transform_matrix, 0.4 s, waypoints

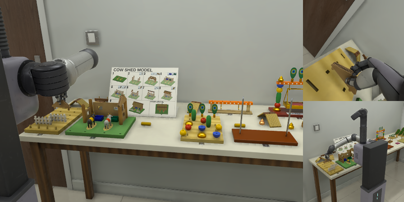R 537 122 875, 1 0 -100, 100 -1 1, 8, tips 13 29 105, 20 50 105, 5 49 106, -8 35 50. Base. Camera -631 -636 1296, 93 20 -32, 20 -98 -3
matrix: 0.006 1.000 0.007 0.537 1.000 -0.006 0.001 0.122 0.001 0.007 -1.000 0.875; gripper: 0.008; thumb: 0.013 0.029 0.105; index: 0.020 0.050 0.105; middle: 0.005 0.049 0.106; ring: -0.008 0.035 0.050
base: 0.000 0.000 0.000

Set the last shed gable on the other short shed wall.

matrix: 0.248 0.969 0.007 0.530 0.969 -0.248 0.001 0.094 0.003 0.007 -1.000 0.933; gripper: 0.000; thumb: 0.014 0.035 0.103; index: 0.019 0.048 0.104; middle: 0.005 0.045 0.104
